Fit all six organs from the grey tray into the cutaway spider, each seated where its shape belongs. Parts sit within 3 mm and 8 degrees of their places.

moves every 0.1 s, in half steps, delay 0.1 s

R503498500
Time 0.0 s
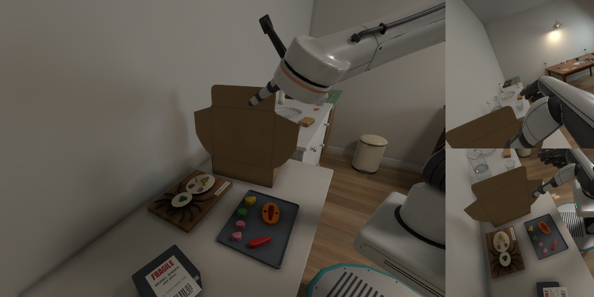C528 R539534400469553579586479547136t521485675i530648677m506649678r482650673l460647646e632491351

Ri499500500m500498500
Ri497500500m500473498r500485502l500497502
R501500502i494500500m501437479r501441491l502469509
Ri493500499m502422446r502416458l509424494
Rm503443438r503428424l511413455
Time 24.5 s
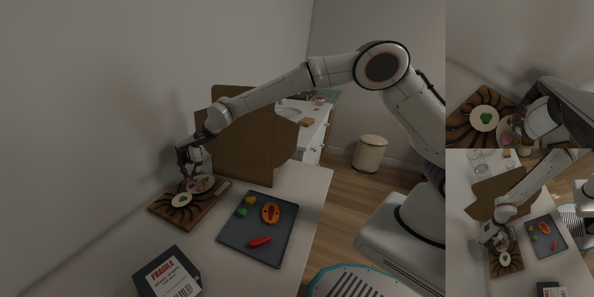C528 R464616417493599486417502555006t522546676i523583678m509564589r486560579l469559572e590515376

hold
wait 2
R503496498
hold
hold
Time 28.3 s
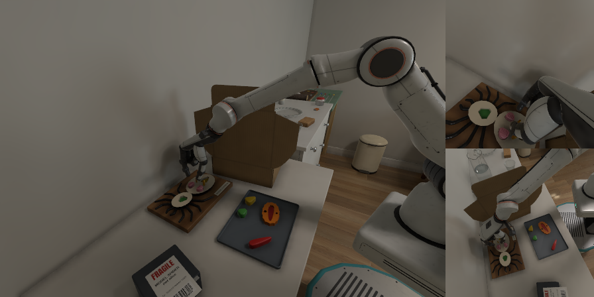C528 R470615419493599486416502555016t522540676i522593678m509562605r486557594l470555584e593512377

R518492505
R506498501
hold
R503498500
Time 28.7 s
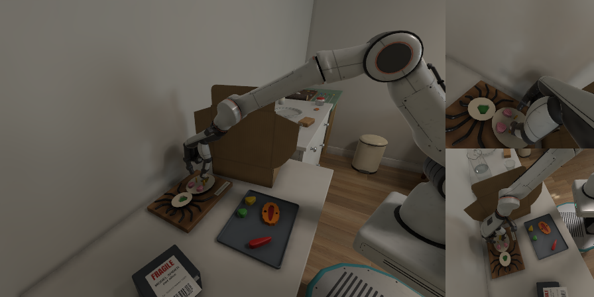C528 R472615419493599485416502555017t522540676i522593678m509562605r486557594l470555584e595511377

hold
hold
R503496500
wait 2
R502486489502490496500t500494500i500505499
R503476476504482495500i500506499
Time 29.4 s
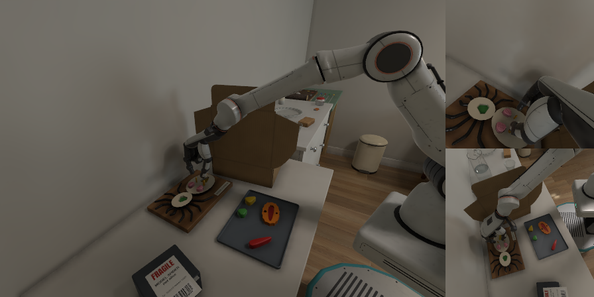C528 R472614419494599485416502554017t522540676i522593678m509562605r486557594l470555584e595511377

R506468464504474492500i500505500m499500500
R511470460504468488500
R510470459502464489500i499501500m500499500
R513474459499462488500i499500500m501500500
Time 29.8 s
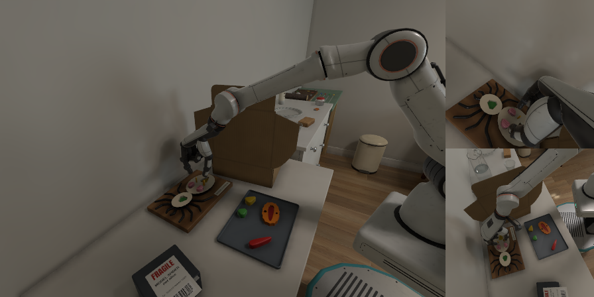C528 R473609413502599488408506538025t522534676i522599678m508562605r486557594l470555584e595510375

R514478461496462491500
R516482464496464491500
R517484466494464492500
R519486467495462493500
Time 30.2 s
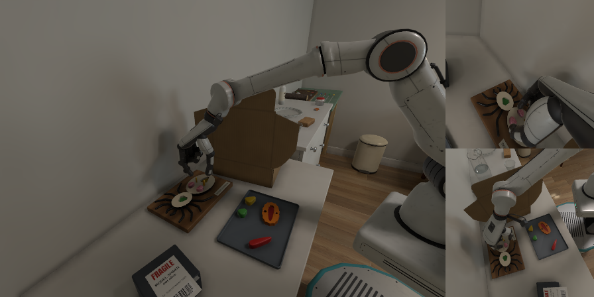C528 R476604405512599490402513511025t522534676i521599678m509562605r486557594l470555584e595510375

R519488472494462495500
R521490471493462493500
R523492474493462493500
R523494477494462495500
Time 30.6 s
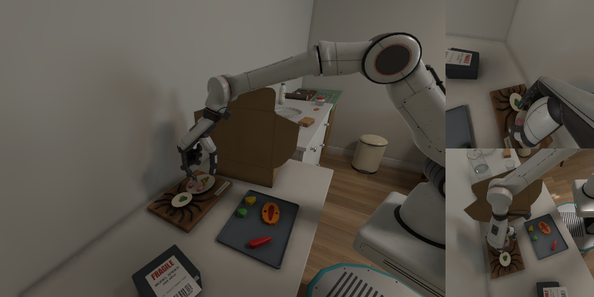C528 R481602397520598492404518479025t522534676i521599678m509562605r486557594l470555584e592513376

R524496478492464496500
R527498479492464496500
R528498480492462496500
R528500480492462496500
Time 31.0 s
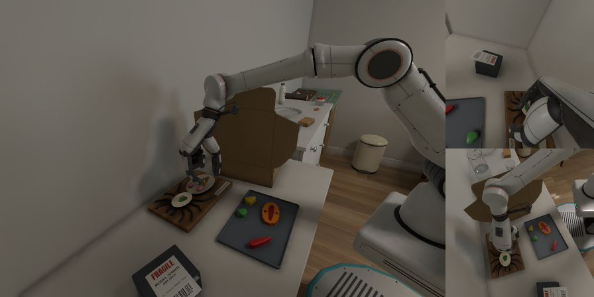C528 R485601393524597494412519456025t522534676i521599678m509562605r486557594l470555584e591514377

R529500482492462496500
R530502484492464496500
R530504486490462497500
R530506486490464497500
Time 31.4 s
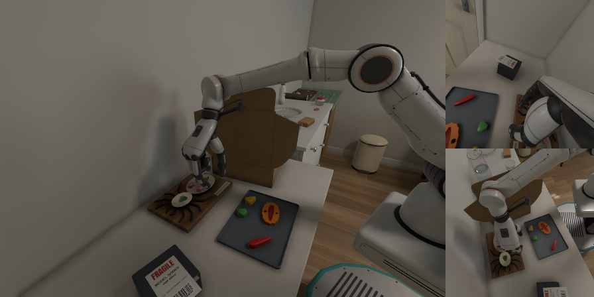C528 R491601389527596498432517429025t522534676i521599678m509562605r486557594l470555584e587518379

R531512488490464497500
R534514489489462495500
R533518491489464495500
R533524491489464495500
